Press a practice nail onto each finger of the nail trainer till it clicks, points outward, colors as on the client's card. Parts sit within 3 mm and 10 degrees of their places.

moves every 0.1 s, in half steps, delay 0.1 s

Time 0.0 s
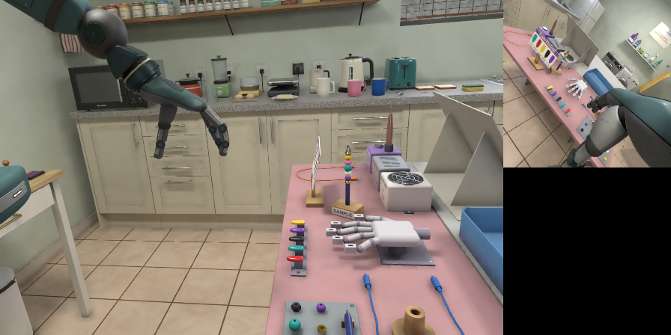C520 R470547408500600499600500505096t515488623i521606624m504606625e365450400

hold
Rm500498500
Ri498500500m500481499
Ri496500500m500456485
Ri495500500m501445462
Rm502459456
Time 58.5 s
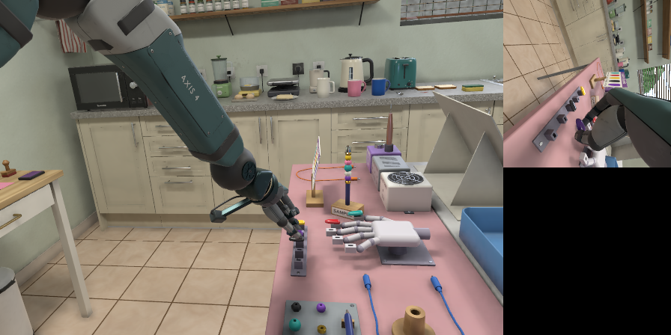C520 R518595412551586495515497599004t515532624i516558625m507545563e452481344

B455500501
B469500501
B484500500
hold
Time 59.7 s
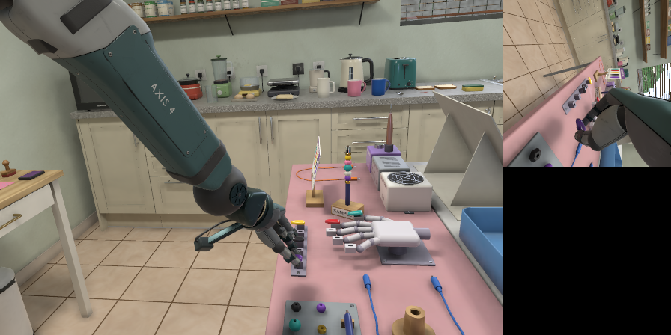C520 R515595393552586495515497599004t515532624i516558625m507545563e450481325

R572500545497504502500
R580498550
R577498549498502501500
R568498545498502501500
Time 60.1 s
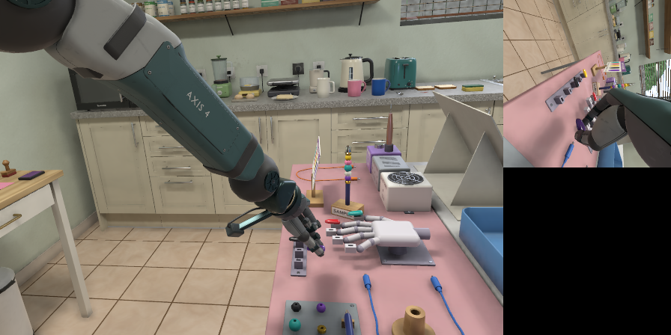C520 R529596401550586492517499599004t515532624i516558625m507545563e455490328

R559500539
R548504532
R538506524500500500500
R523510514
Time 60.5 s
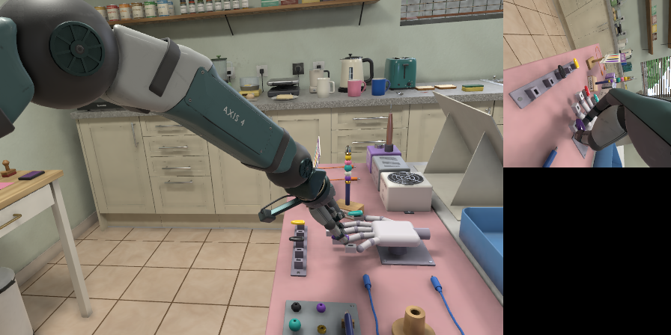C520 R541596409550586490518501598004t515532624i516558625m507545563e460503331

R510514505
R501512502502500499500
R500506500
R500504500
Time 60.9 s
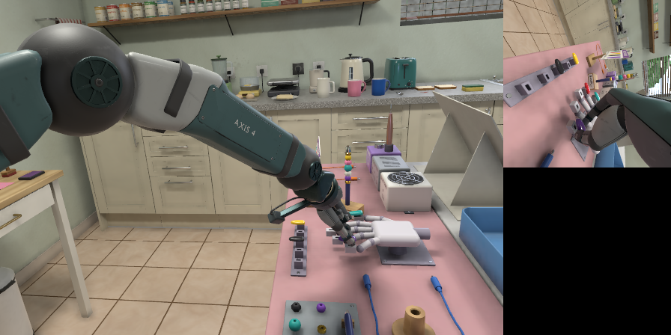C520 R544598411549586490518501598004t515532624i516558625m507545563e462508332

hold
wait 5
R498500501
R498502501
hold
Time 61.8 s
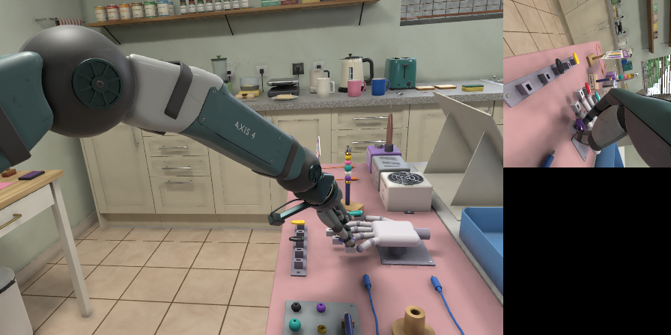C520 R544599411550586490518501598004t515532624i516558625m507545563e462508332

R500502500
R500502500
R500504500
hold
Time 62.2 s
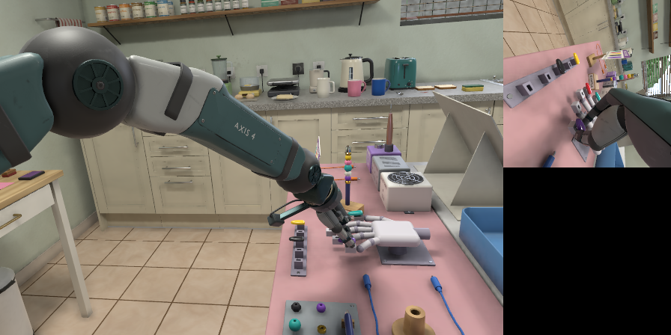C520 R544599411550586490518500598004t515532624i516558625m507545563e462509332

R500504500
R500504500
R500506500
hold
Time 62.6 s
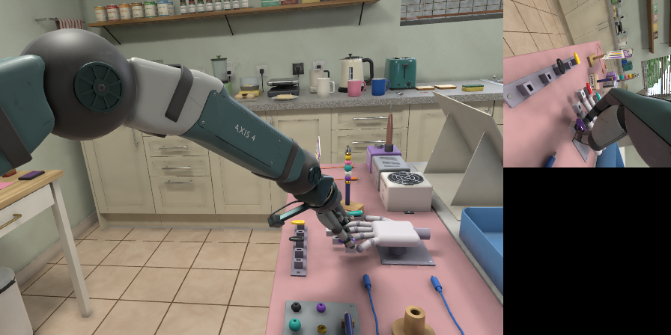C520 R544600411550586490518500598004t515533624i516558625m507545563e462509332

hold
hold
R499504498501496494500t502517494i503484494m500500502
R496506498503494489500t503528488i505473487
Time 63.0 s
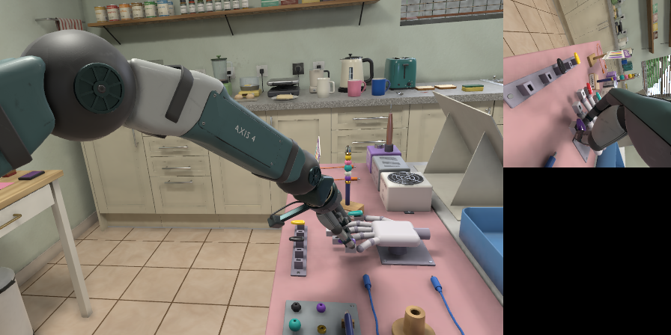C520 R544600411550586491518500598004t515533624i516558625m507545563e462509332

R499506498502500496500t504533484i506468483m500500501
R503506501499508510500i506467483
R506506501495512519500m500500499
R506506501495512519500t507531485i506467482
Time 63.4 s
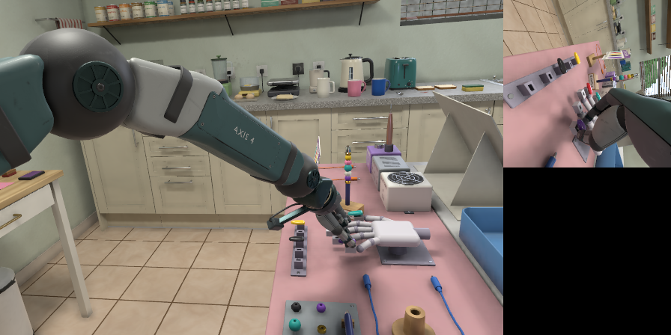C520 R544600411549587491519500598002t512535623i517558625m507545564e462509332

R502508499500504507500
R499510498505496492500
R495510496506492482500
R495510496504492483500
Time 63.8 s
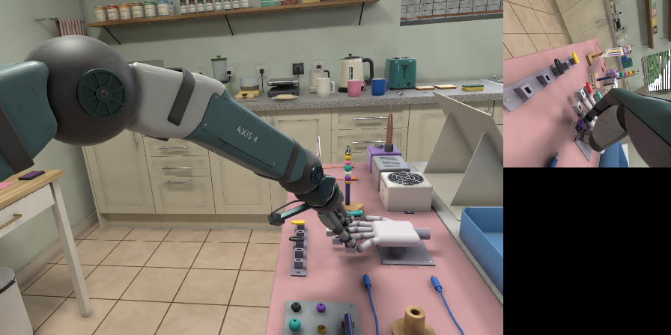C520 R544600411548587491521499598001t512535623i516558625m507545563e462510333

R499510498501498497500t509531485
R504508500497506511500
R506510501495512519500
R506510501495512519500
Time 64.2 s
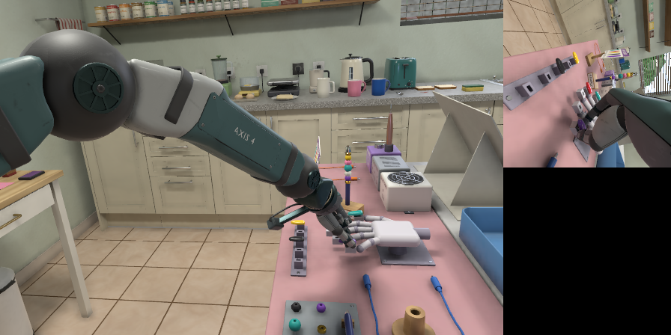C520 R544600411548587491521498598002t512535623i516558625m507545563e462509332

R502510499499504506500
R498512497500496493500
R496512498502494492500
Rt510531485
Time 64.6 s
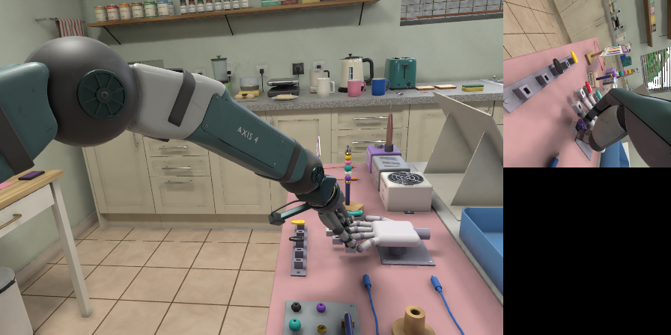C520 R544601411546588490522499597002t512535623i516558625m507545563e462511332

hold
hold
R496512498500496493500
R496514498503494489500
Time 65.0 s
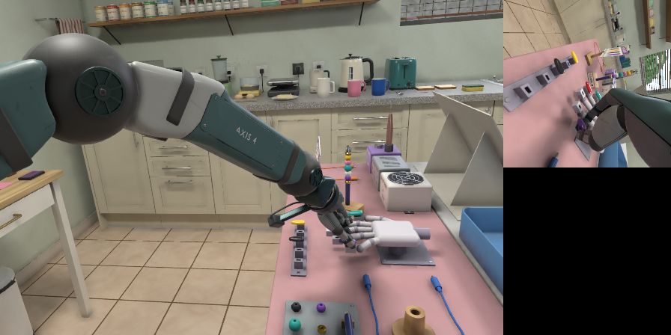C520 R544600411548587491522498598002t513535623i516558625m507545563e462510332

R499514498501498497500
R503512501497506511500
R504512500495510519500
R503512501494510518500
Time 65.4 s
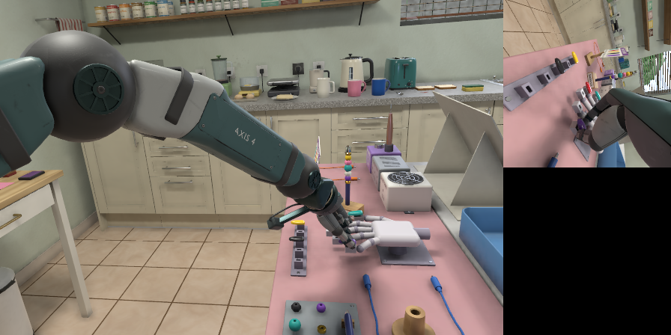C520 R544600411547588491522498597002t514535623i516558625m507545563e462510332

R500514500499502506500
R496516498502496492500
R493516497504490483500
R493518497504492483500
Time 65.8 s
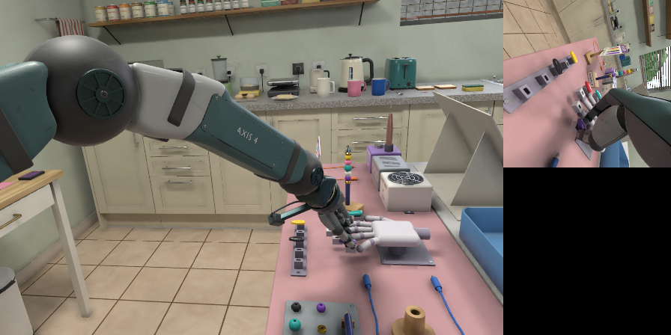C520 R544601411547588491523498597002t514535623i516558625m507545563e462511332

R499516498501498497500
R503514501496506512500
R506514501494510520500
R503514501495510519500
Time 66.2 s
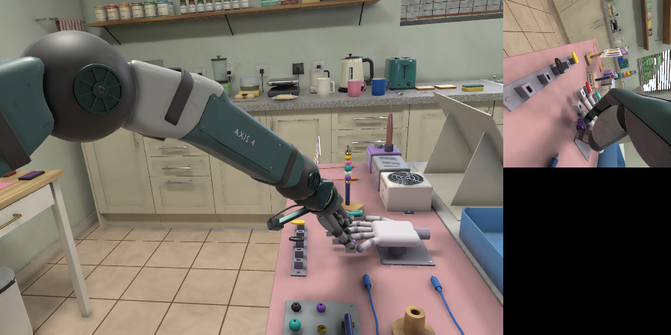C520 R544601411547588491523497597002t514535623i516558625m507545563e462510332

R500516500499502506500t510531485i507467483
R496516498502496492500
hold
R497516499501498497500
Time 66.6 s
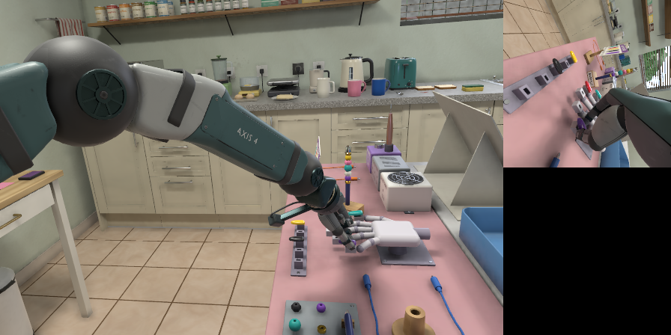C520 R544601411546588491524497597002t515535623i516558625m507545563e463511332

hold
hold
R497518499498498497500t509534483i508466480
R497518499499496494500t508535482i508464479
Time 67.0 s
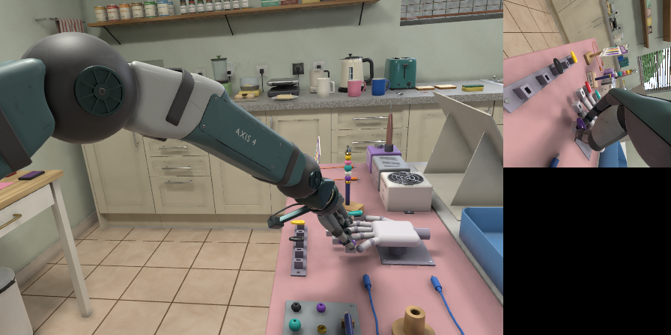C520 R544601411547588492523497597002t515534623i516558625m507545563e462510332

R497518499499498498500
R500518500496502505500t508536481
R501518502496502509500
R501518502496502509500
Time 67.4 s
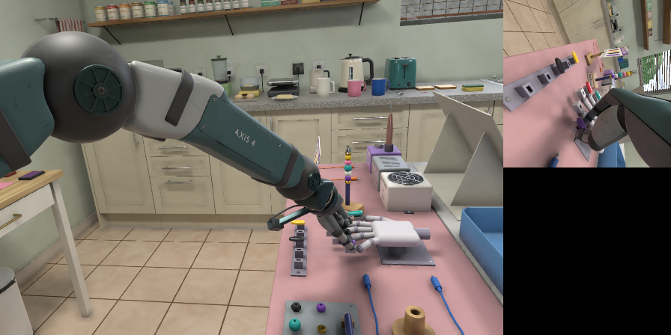C520 R544601411548587492522497598002t515534623i516558625m507545563e462510332

R500520500498500504500
R497520499499498498500
R497520499501498497500
hold
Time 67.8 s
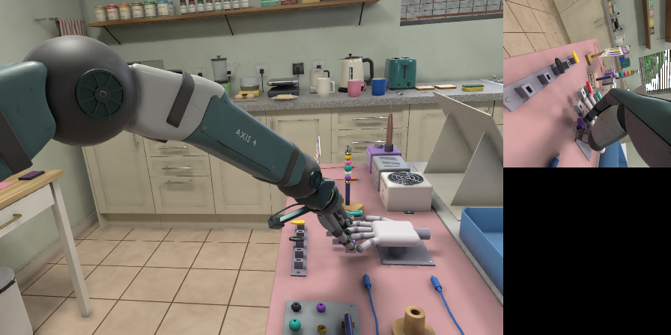C520 R544601411548587491522498598002t515534623i516558625m507545563e462511332

hold
R498518501498500501500t509533483i508466481m500500499
R498514501498498501500t508528488i506472486
R498510501496498500500t508524491i505476489
R498506501496498500500t507521492i504478491
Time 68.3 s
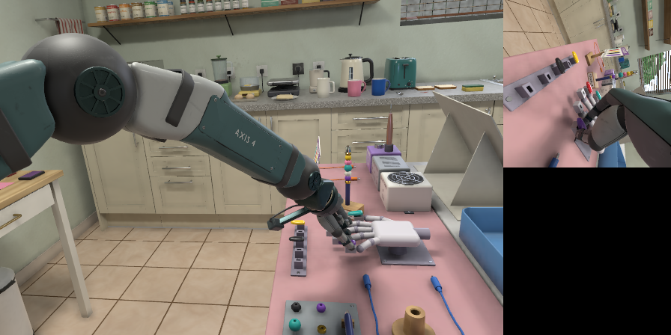C520 R544601411549587492521497598002t515534623i516558625m507545562e462510332

R498502501496498500500t506519493i503480492
R497502499497498499500t505518494i503482493
R498502501t505517494i503483493
Rt505516495
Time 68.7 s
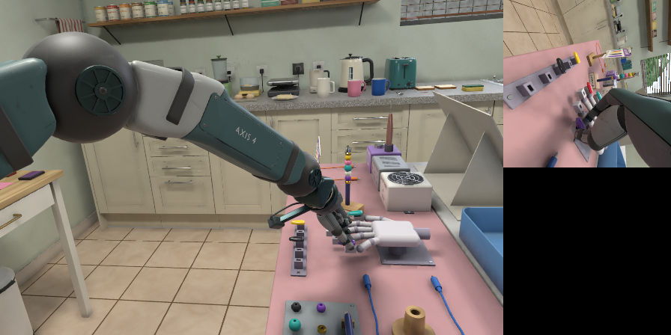C520 R544601411549587491519500598003t517533624i516558625m507545562e462510332

Ri503484494
Rt504515495i503485494
Rt503512496i502489496
Rt501504499i500496499
